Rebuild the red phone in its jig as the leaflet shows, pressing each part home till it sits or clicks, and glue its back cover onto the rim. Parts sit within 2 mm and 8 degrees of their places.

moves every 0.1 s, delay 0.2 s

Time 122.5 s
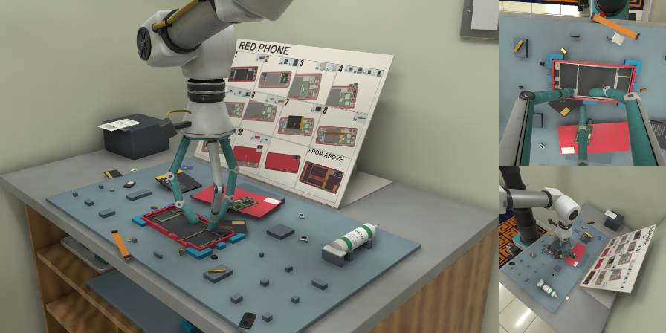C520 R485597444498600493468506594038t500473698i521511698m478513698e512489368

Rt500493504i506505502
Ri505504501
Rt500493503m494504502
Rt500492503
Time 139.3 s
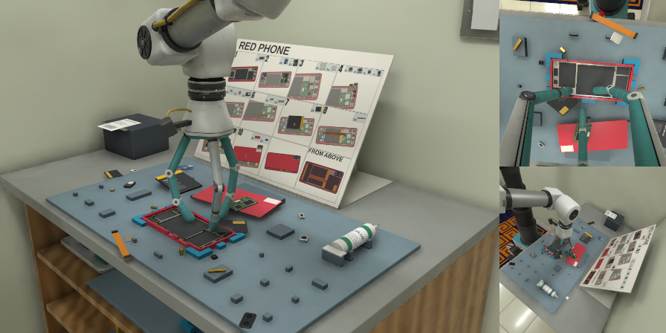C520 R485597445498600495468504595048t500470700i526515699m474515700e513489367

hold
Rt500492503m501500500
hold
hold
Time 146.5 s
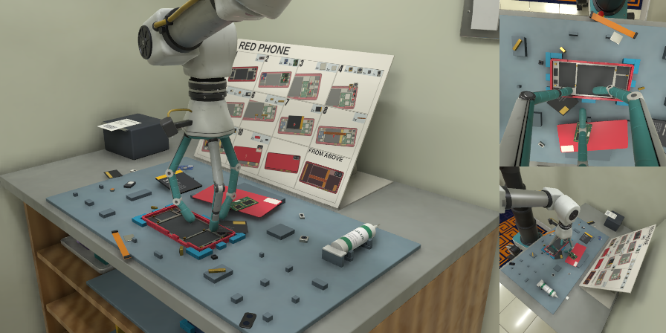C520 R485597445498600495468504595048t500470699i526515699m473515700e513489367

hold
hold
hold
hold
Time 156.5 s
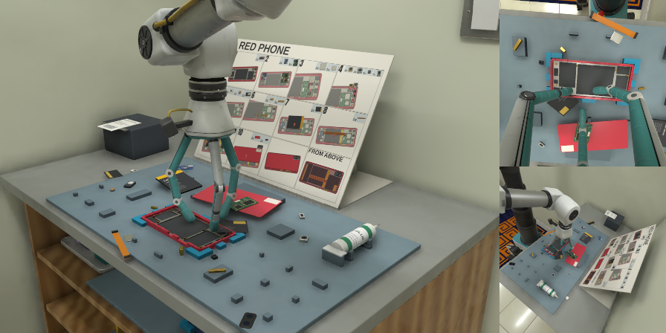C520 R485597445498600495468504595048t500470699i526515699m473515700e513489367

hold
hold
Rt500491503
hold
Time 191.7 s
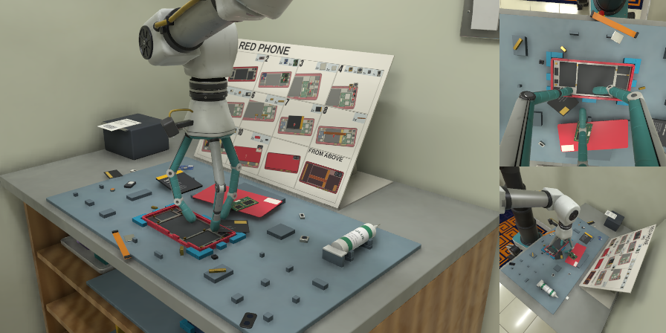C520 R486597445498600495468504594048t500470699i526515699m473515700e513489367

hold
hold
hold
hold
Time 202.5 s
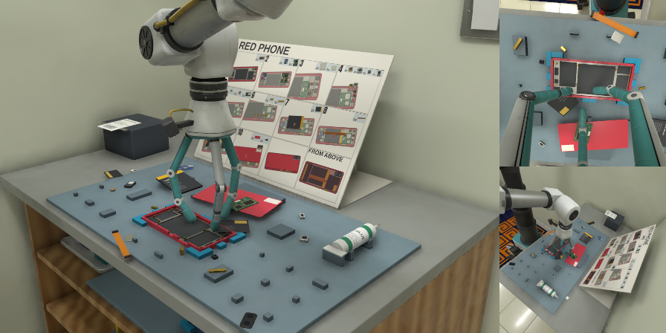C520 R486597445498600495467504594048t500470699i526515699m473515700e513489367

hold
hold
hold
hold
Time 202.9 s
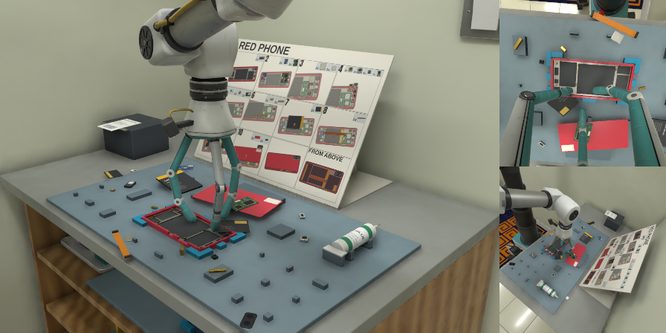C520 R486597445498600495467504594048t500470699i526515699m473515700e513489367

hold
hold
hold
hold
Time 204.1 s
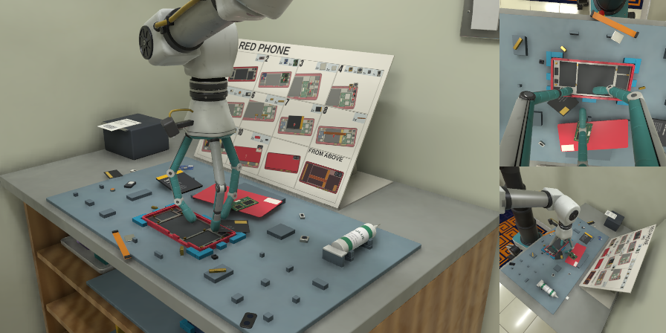C520 R486597445498600495467504594048t500470699i526515699m473515700e513489367

hold
hold
hold
hold
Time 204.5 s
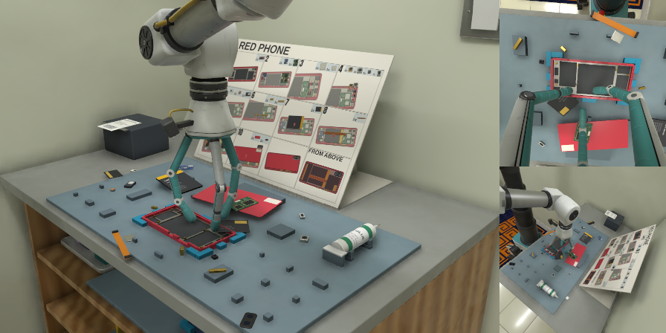C520 R486597445498600495467504594048t500470699i526515699m473515700e513489367

hold
hold
hold
hold
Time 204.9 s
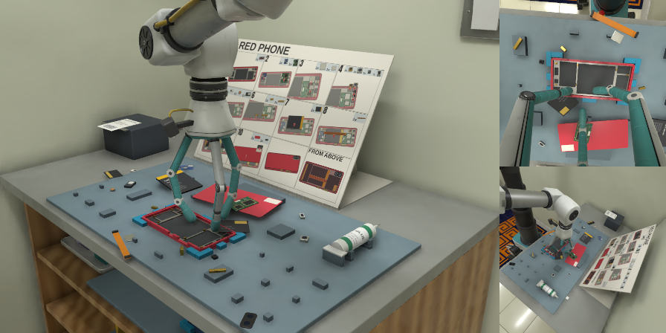C520 R486597445498600495467504594048t500470699i526515699m473515700e513489367

hold
hold
Rt500493503
hold
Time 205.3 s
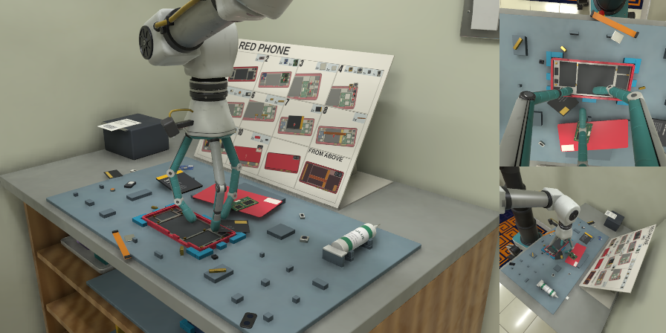C520 R486597445498600495467504594048t500470699i526515699m473515700e513489367

hold
hold
hold
hold
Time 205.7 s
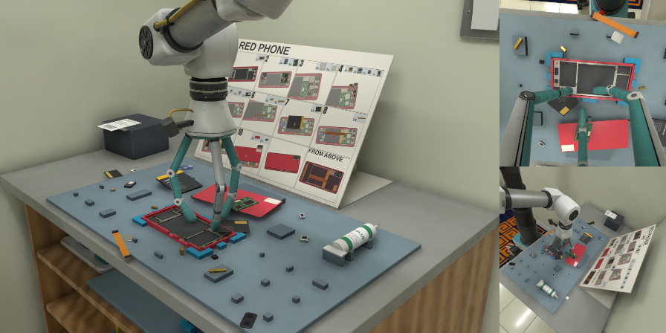C520 R486597445498600495467504594048t500470699i526515699m473515700e513489367

hold
hold
hold
hold
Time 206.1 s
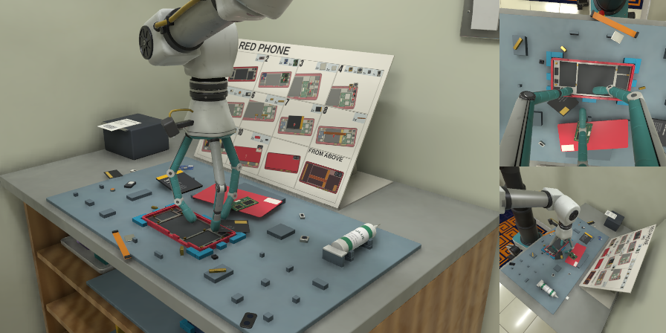C520 R486597445498600495467504594048t500470699i526515699m473515700e513489367

hold
hold
hold
hold
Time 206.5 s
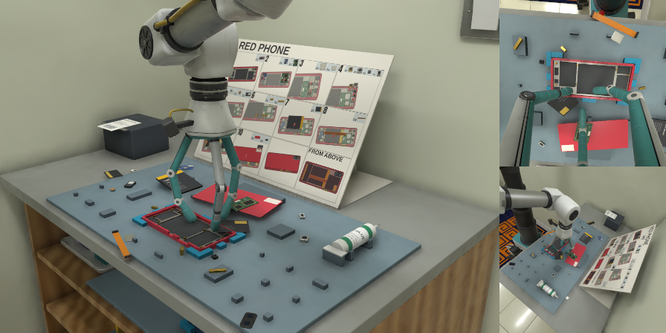C520 R486597445498600495467504594048t500470699i526515699m473515700e513489367

hold
hold
hold
hold
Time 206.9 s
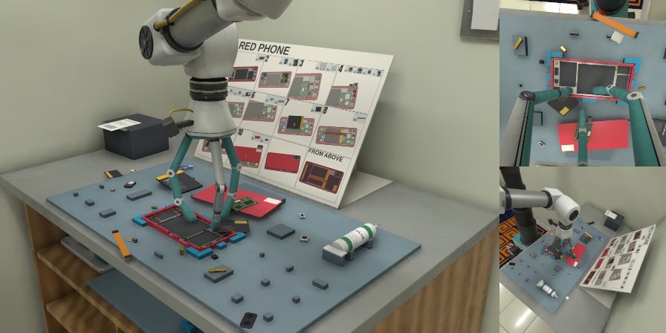C520 R486597445498600495467504594048t500470699i526515699m473515700e513489367

Rt500492503
hold
hold
hold
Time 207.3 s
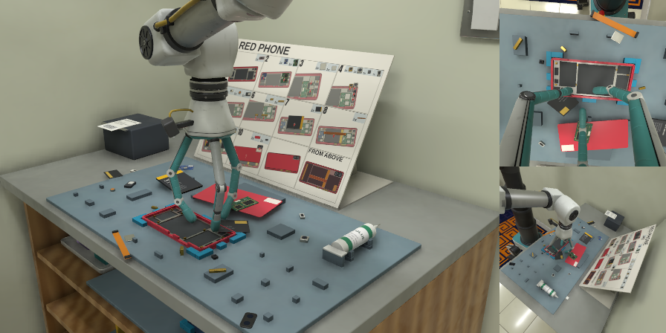C520 R486597445498600495467504594048t500470699i526515699m473515700e513489367

hold
hold
hold
hold
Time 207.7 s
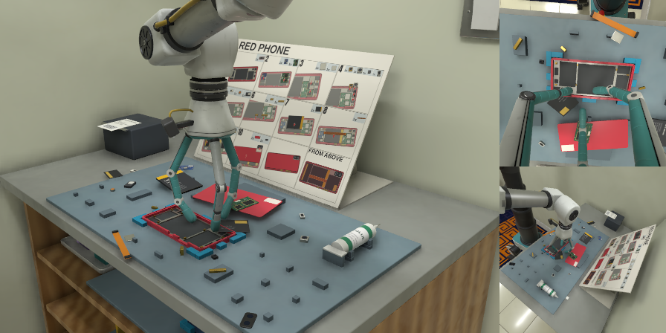C520 R486597445498600495467504594048t500470699i526515699m473515700e513489367

hold
hold
hold
hold
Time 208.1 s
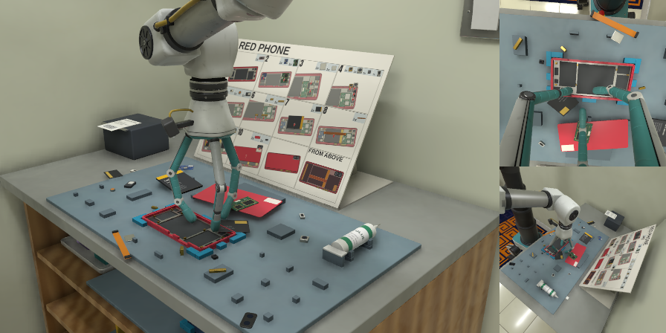C520 R486597445498600495467504594048t500470699i526515699m473515700e513489367

hold
hold
hold
Rt500493503
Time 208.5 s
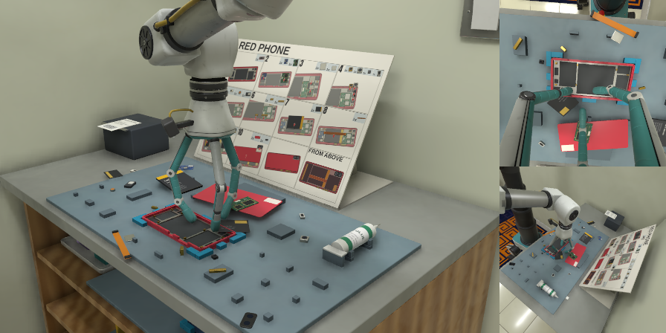C520 R486597445498600495467504594048t500470699i526515699m473515700e513489367

hold
hold
hold
hold
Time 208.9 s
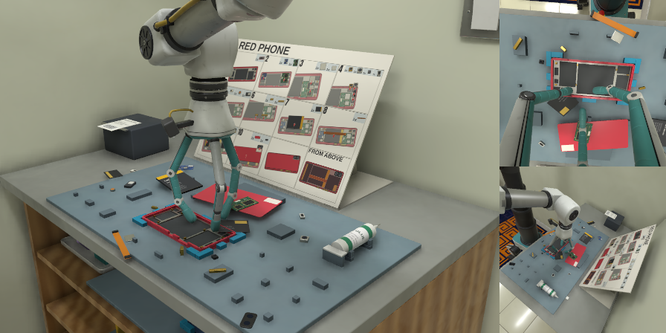C520 R486597445498600495467504594048t500470699i526515699m473515700e513489367

hold
hold
hold
hold
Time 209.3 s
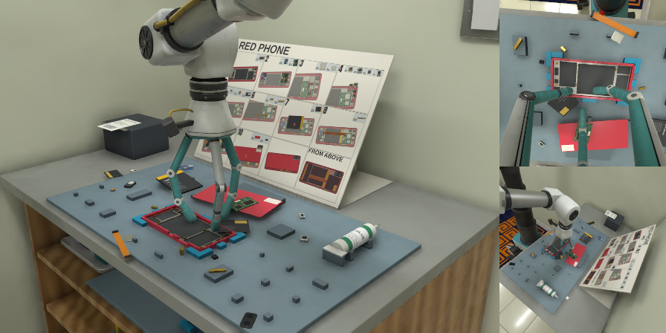C520 R486597445498600495467504594048t500470699i526515699m473515700e513489367

hold
hold
hold
hold
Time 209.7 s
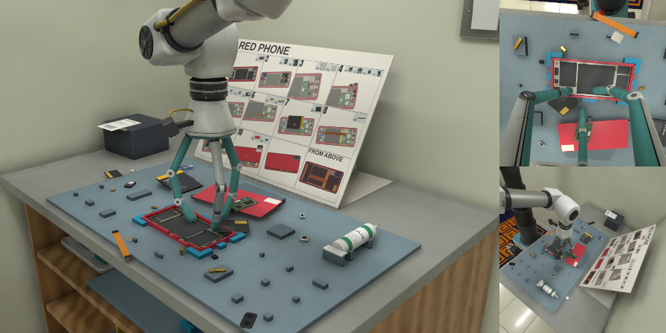C520 R486597445498600495467504594048t500470699i526515699m473515700e513489367

hold
hold
hold
hold
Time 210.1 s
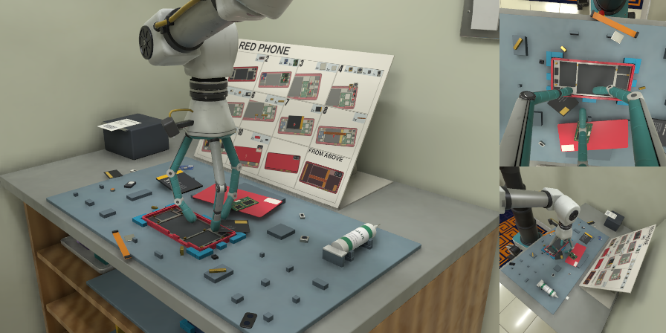C520 R486597445498600495467504594048t500470699i526515699m473515700e513489367

Rt500492503
hold
hold
hold
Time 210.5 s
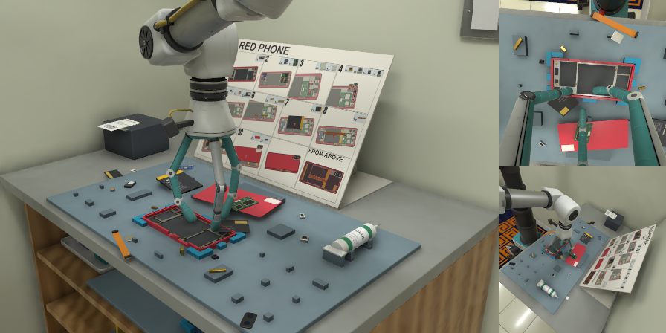C520 R486597445498600495467504594048t500470699i526515699m473515700e513489367

hold
hold
hold
hold
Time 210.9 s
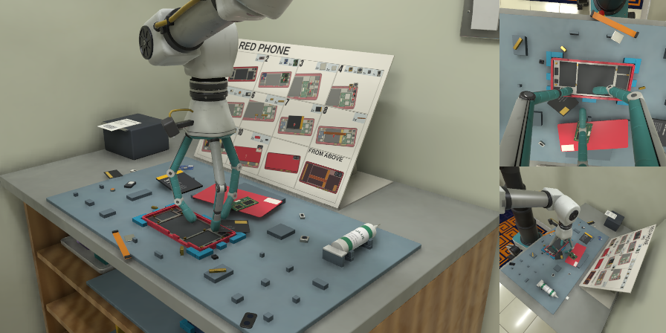C520 R486597445498600495467504594048t500470699i526515699m473515700e513489367

hold
hold
hold
hold
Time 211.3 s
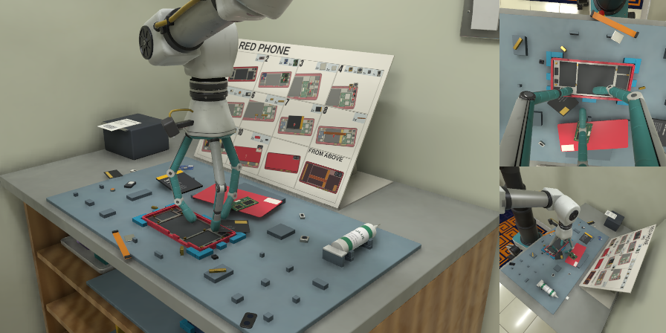C520 R486597445498600495467504594048t500470699i526515699m473515700e513489367

hold
hold
hold
Rt500493503
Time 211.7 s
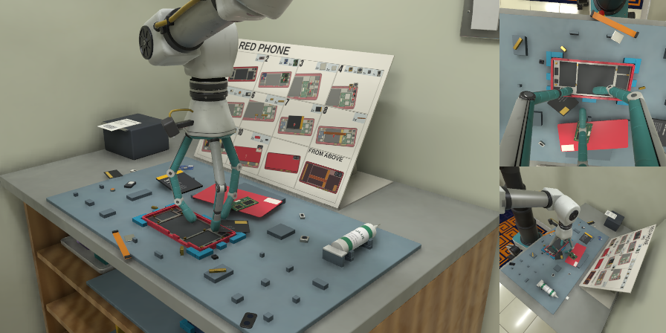C520 R486597445498600495467504594048t500470699i526515699m473515700e513489367

hold
hold
hold
hold
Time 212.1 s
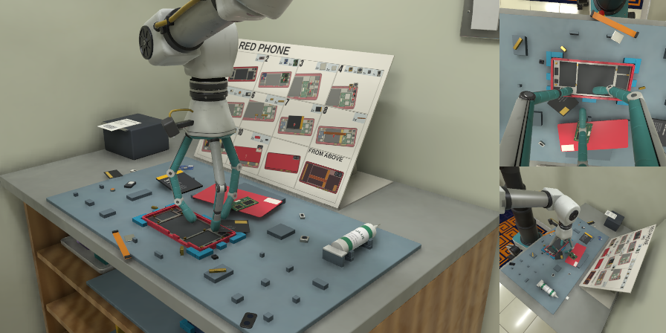C520 R486597445498600495467504594048t500470699i526515699m473515700e513489367

hold
hold
hold
hold
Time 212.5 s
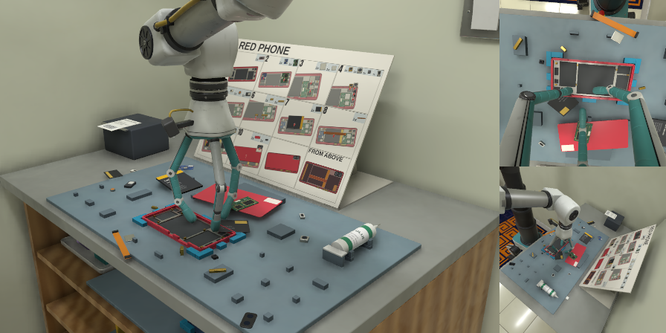C520 R486597445498600495467504594048t500470699i526515699m473515700e513489367

hold
hold
hold
hold
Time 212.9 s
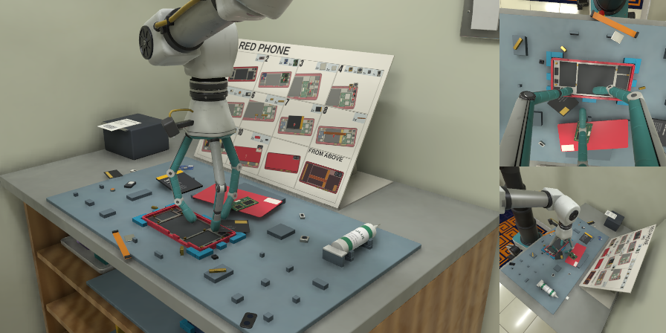C520 R486597445498600495467504594048t500470699i526515699m473515700e513489367

hold
hold
hold
hold
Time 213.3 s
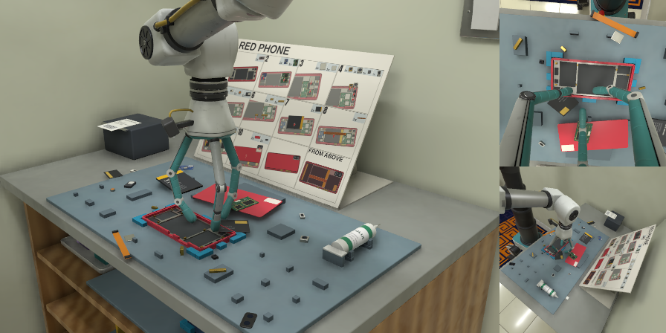C520 R486597445498600495467504594048t500470699i526515699m473515700e513489367

hold
hold
Rt500492503
hold
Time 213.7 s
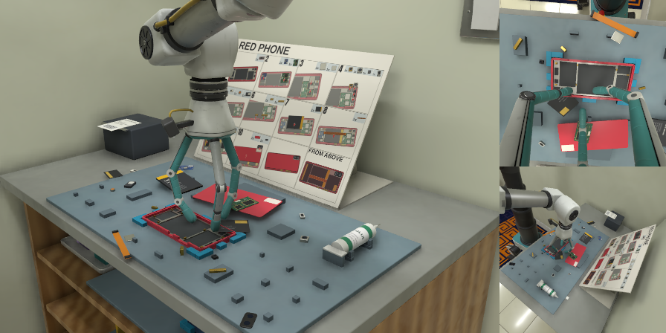C520 R486597445498600495467504594048t500470699i526515699m473515700e513489367

hold
hold
hold
hold
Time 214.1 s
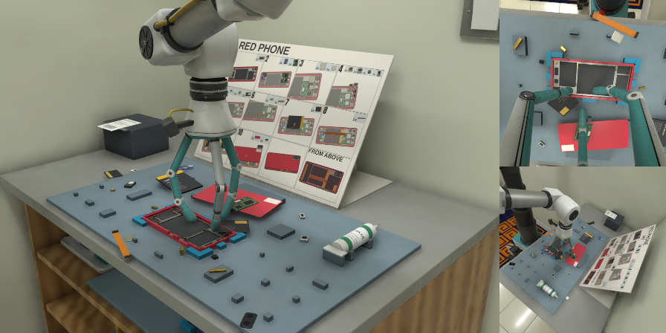C520 R486597445498600495467504594048t500470699i526515699m473515700e513489367

hold
hold
hold
hold
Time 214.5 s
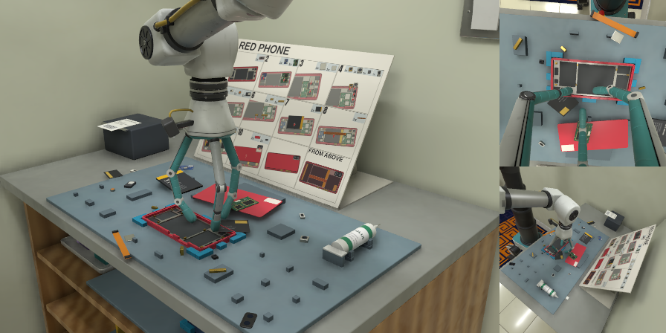C520 R486597445498600495467504594048t500470699i526515699m473515700e513489367

hold
hold
hold
hold
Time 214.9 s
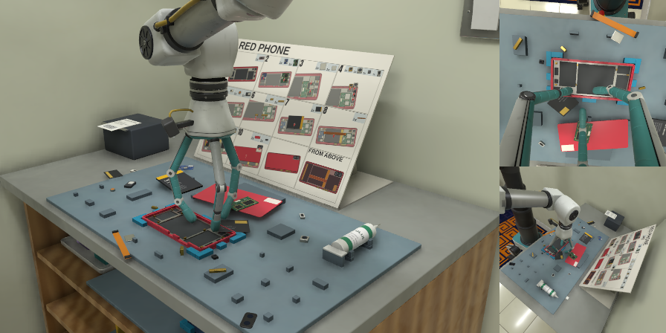C520 R486597445498600495467504594048t500470699i526515699m473515700e513489367

Rt500493503
hold
hold
hold
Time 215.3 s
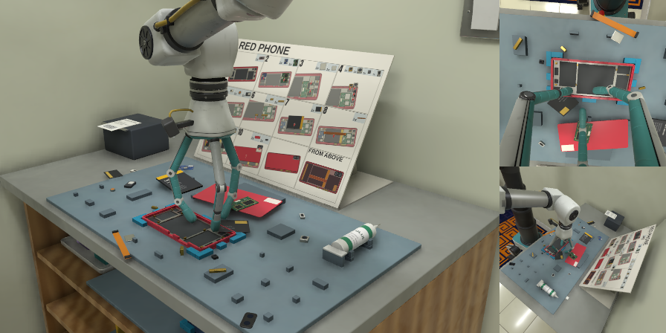C520 R486597445498600495467504594048t500470699i526515699m473515700e513489367

hold
hold
hold
hold
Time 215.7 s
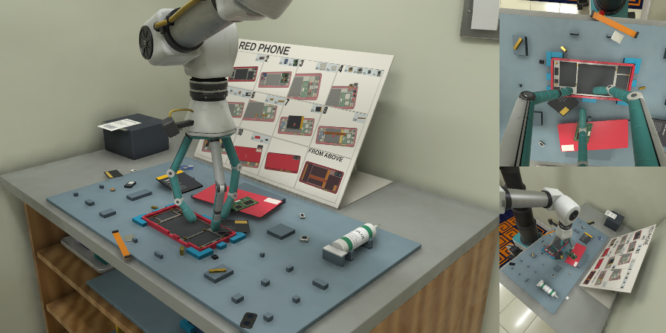C520 R486597445498600495467504594048t500470699i526515699m473515700e513489367

hold
hold
hold
hold
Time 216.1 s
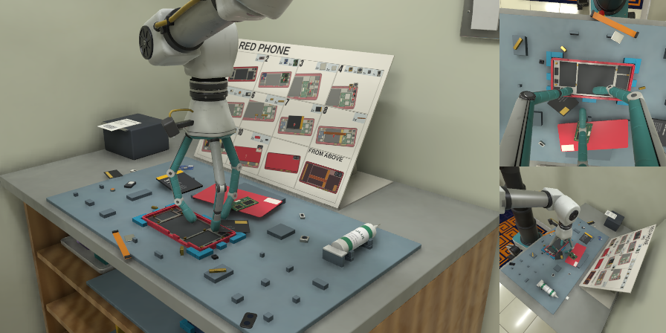C520 R486597445498600495467504594048t500470699i526515699m473515700e513489367

hold
hold
hold
hold
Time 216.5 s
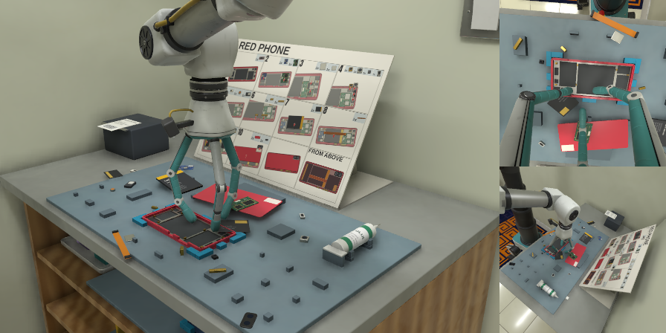C520 R486597445498600495467504594048t500470699i526515699m473515700e513489367

hold
hold
hold
hold
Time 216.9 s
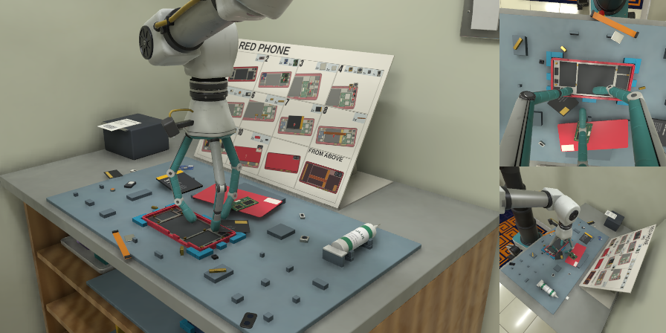C520 R486597445498600495467504594048t500470699i526515699m473515700e513489367

Rt500492503
hold
hold
hold
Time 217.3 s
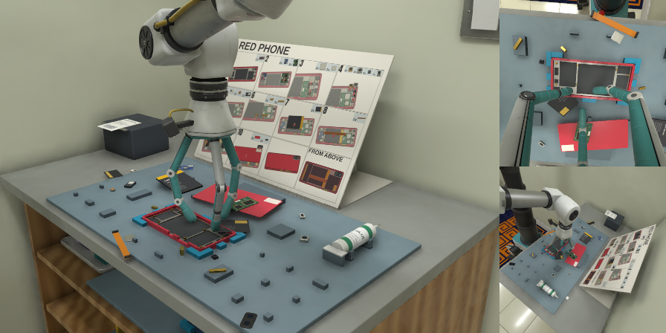C520 R486597445498600495467504594048t500470699i526515699m473515700e513489367

hold
hold
hold
hold
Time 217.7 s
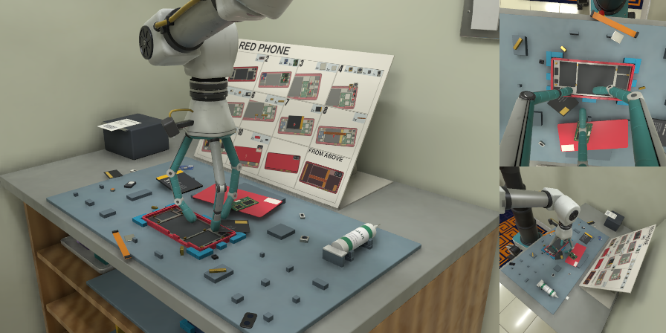C520 R486597445498600495467504594048t500470699i526515699m473515700e513489367

hold
hold
hold
hold
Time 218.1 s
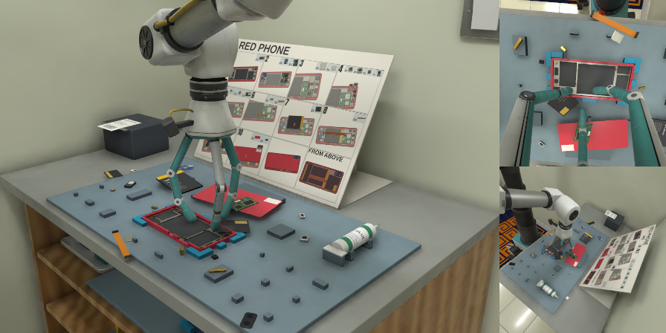C520 R486597445498600495467504594048t500470699i526515699m473515700e513489367

hold
Rt500493503
hold
hold
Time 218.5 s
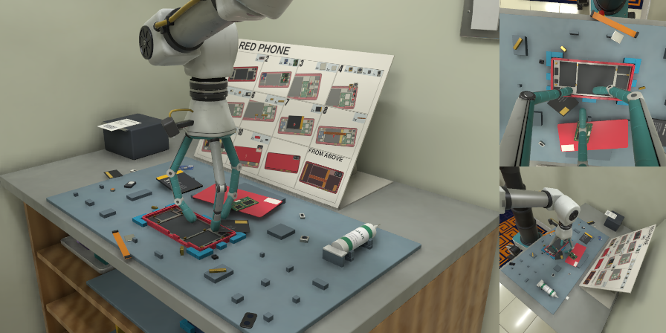C520 R486597445498600495467504594048t500470699i526515699m473515700e513489367

hold
hold
hold
hold
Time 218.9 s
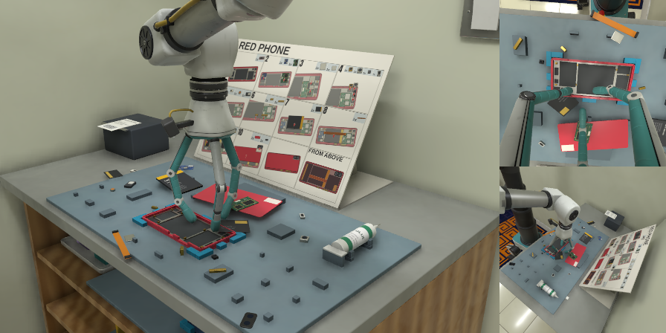C520 R486597445498600495467504594048t500470699i526515699m473515700e513489367

hold
hold
hold
hold
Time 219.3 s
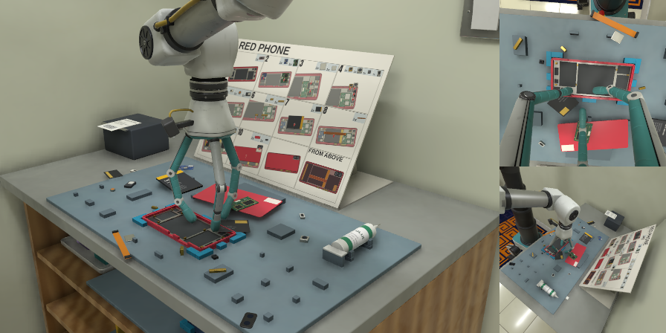C520 R486597445498600495467504594048t500470699i526515699m473515700e513489367

hold
hold
hold
hold
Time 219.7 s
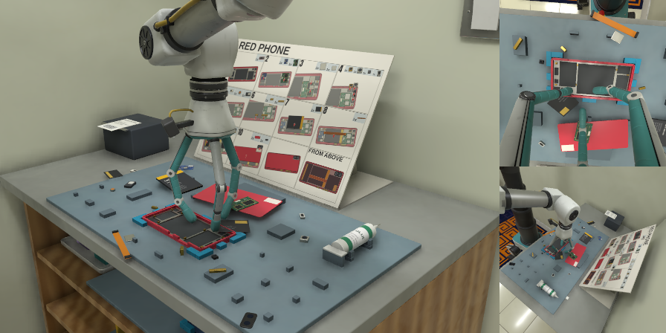C520 R486597445498600495467504594048t500470699i526515699m473515700e513489367

hold
hold
hold
hold
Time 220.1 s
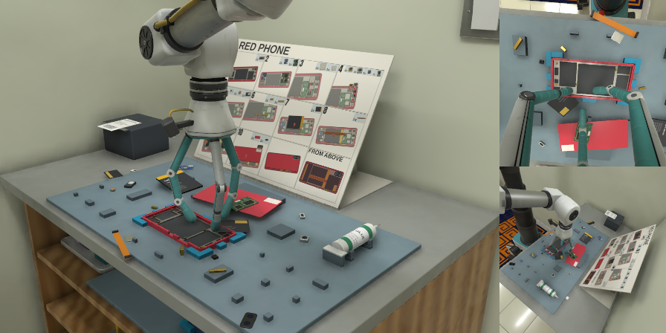C520 R486597445498600495467504594048t500470699i526515699m473515700e513489367

Rt500492503
hold
hold
hold
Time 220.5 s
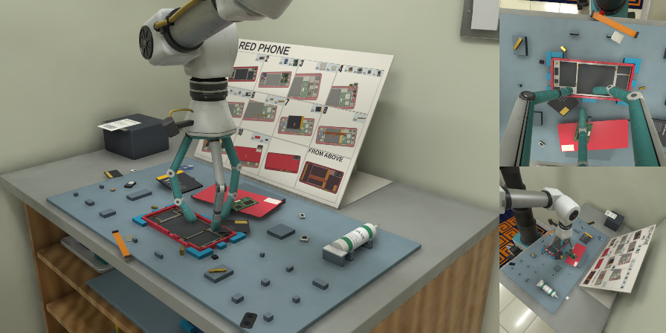C520 R486597445498600495467504594048t500470699i526515699m473515700e513489367

hold
hold
hold
hold
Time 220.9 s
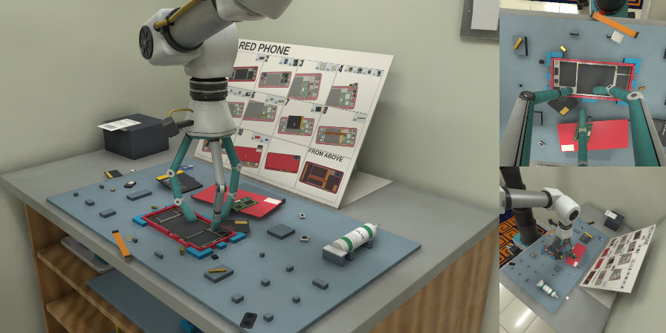C520 R486597445498600495467504594048t500470699i526515699m473515700e513489367

hold
hold
hold
hold
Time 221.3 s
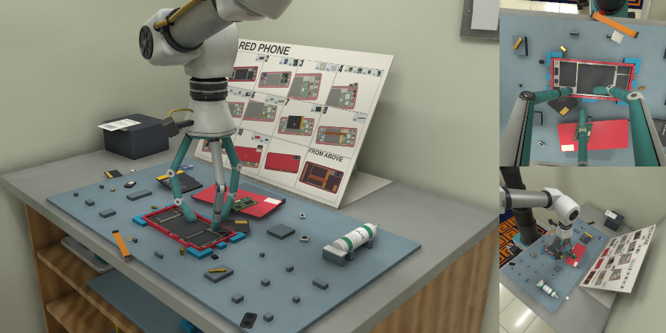C520 R486597445498600495467504594048t500470699i526515699m473515700e513489367

hold
hold
Rt500493503
hold
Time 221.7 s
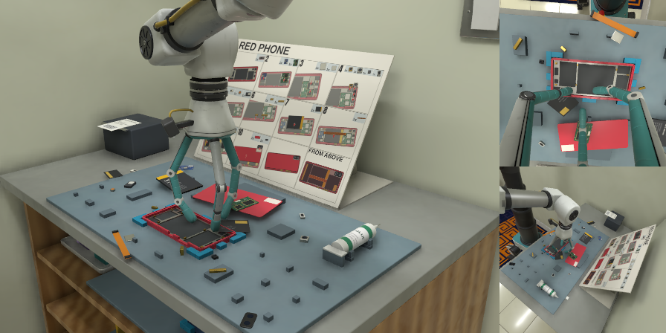C520 R486597445498600495467504594048t500470699i526515699m473515700e513489367

hold
hold
hold
hold
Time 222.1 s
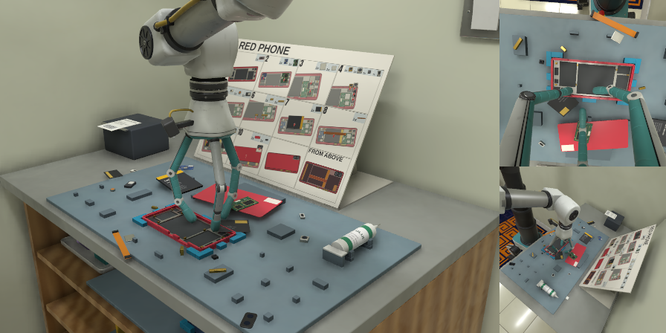C520 R486597445498600495467504594048t500470699i526515699m473515700e513489367

hold
hold
hold
hold
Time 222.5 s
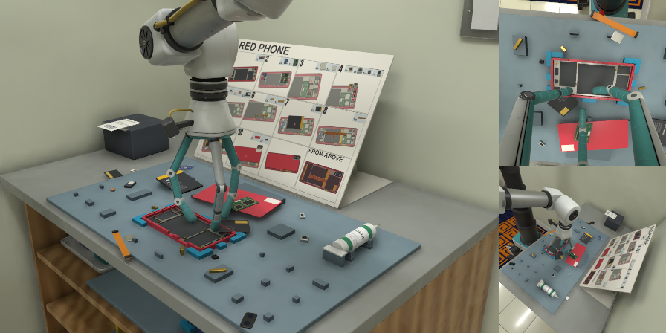C520 R486597445498600495467504594048t500470699i526515699m473515700e513489367

hold
hold
hold
hold
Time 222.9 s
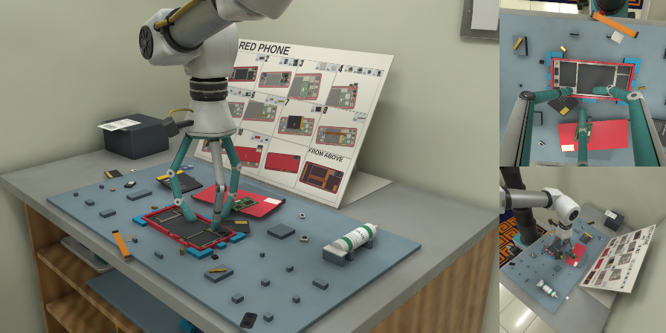C520 R486597445498600495467504594048t500470699i526515699m473515700e513489367

hold
hold
hold
hold
